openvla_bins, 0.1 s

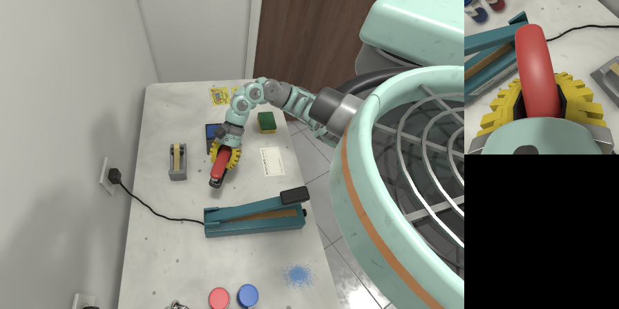R -29 25 766, -28 92 26, -92 -34 18, 20. Camera 797, 3 -56 -83

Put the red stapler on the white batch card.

142 120 138 128 129 129 20
